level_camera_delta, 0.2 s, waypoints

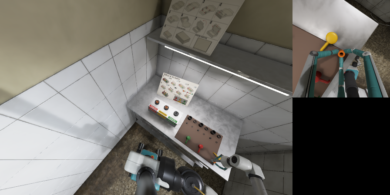R 617 1069 -15, 0 100 0, -63 0 -77, 19, tips 0 -16 199, 14 8 200, -14 8 199. Base. Camera 1096, -1 84 54, 100 1 0

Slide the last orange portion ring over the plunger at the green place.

R489469516500500499485t500507498i490494496m510495497 B500500500
